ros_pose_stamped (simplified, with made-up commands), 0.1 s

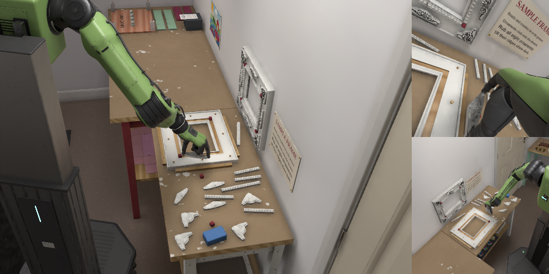R 172 -532 94, -1 0 -100, -5 -100 0, 60, tips 14 -3 125, 15 97 126, 6 45 62, -10 43 56. Base. Camera -998 -690 1171, 76 8 -64, 13 -99 3
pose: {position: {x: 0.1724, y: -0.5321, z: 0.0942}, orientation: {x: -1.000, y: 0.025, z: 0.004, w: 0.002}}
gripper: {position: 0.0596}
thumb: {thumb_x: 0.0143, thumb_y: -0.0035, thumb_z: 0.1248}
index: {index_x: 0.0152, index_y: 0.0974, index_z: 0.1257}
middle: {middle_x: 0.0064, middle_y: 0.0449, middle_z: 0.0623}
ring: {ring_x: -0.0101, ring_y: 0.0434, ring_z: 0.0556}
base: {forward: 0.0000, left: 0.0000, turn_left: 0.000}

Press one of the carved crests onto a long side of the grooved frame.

pose: {position: {x: 0.1757, y: -0.5296, z: 0.0944}, orientation: {x: -0.999, y: 0.034, z: 0.004, w: 0.001}}
gripper: {position: 0.0444}
thumb: {thumb_x: 0.0143, thumb_y: 0.0092, thumb_z: 0.1265}
index: {index_x: 0.0149, index_y: 0.0847, index_z: 0.1275}
middle: {middle_x: 0.0064, middle_y: 0.0444, middle_z: 0.0630}
ring: {ring_x: -0.0101, ring_y: 0.0434, ring_z: 0.0555}
